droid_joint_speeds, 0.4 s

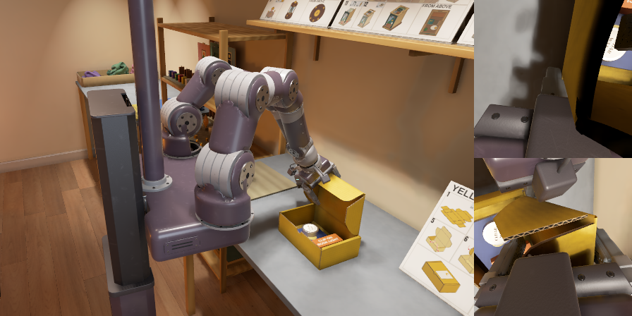R joints -36 22 61 64 -82 18 17, 514 54 156, 57 4 -82, 82 7 57, 94. L joints 3 41 56 52 56 34 -139, 529 113 71, 18 -46 -87, -98 -9 -16, 0. Torso joints 792. Base. Camera -185 -860 756, 35 85 -40, 93 -37 2

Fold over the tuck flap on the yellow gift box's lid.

[-0.01, 0.13, -0.93, 0.85, 0.97, -0.04, -0.89, 0.00, 0.00, -0.01, 0.00, 0.01, 0.00, 0.00, 0.00, 0.99, 0.000, 0.000, 0.000, 0.000]
